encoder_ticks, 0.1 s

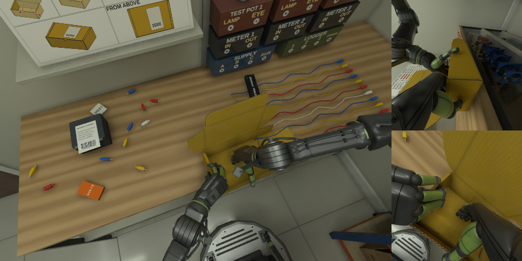R joints 83 27 -106 105 62 -65 81, 420 -38 832, -35 4 -94, 93 12 -34, 91, tips 14 -13 122, 20 94 126, 3 93 124, -12 93 121, -28 93 108. L joints 9 37 -38 117 -139 28 124, 447 67 842, 76 -16 -64, -3 96 -28, 8, tips 15 -36 123, 22 -58 126, 4 -60 126, -13 -62 122, -27 -53 109. Torso joints 418. Base. Camera 309 168 1539, 41 -13 -90, -34 -94 -1
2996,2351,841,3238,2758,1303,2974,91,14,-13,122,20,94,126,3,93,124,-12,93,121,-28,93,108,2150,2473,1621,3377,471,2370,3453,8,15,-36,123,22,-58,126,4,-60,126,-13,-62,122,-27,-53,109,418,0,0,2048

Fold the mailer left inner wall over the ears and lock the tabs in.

2983,2344,836,3215,2780,1311,2953,76,15,-4,124,21,96,125,4,98,125,-13,92,121,-28,94,108,2160,2475,1600,3354,471,2356,3461,0,21,-58,114,21,-44,121,4,-51,123,-12,-58,120,-27,-53,109,417,0,0,2048
